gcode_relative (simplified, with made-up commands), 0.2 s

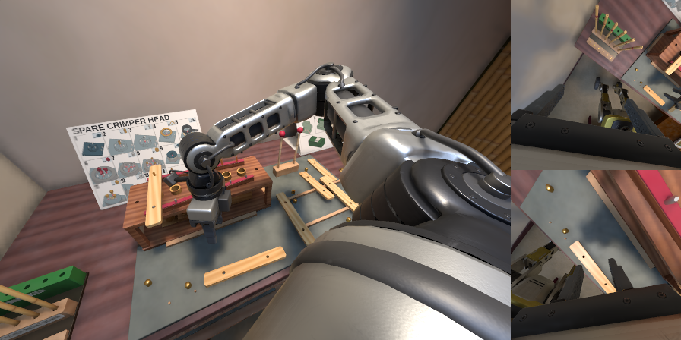R 328 -155 143, -9 8 -99, 65 -75 -12, 46. L 371 291 454, 0 0 -100, 0 -100 0, 110. Base. Head -46 40. Camera 99 -61 521, 53 -55 -64, -72 -70 0

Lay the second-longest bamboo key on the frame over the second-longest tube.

T1 G91 G1 X-23.1 Y-7.1 Z-21.7 A0.8 B0.6 C8.0 S45.8
